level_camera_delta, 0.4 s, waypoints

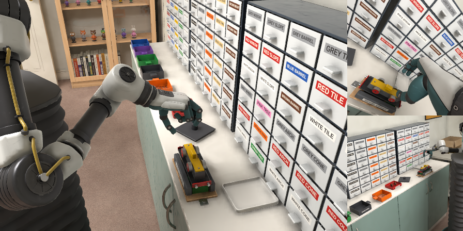R 20 451 738, 31 95 4, 93 -31 20, 50, tips 15 14 124, 24 80 125, 6 79 125, -10 40 66, -21 39 59. Base. Camera 646, -1 49 87, 100 2 0

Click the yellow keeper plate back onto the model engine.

done
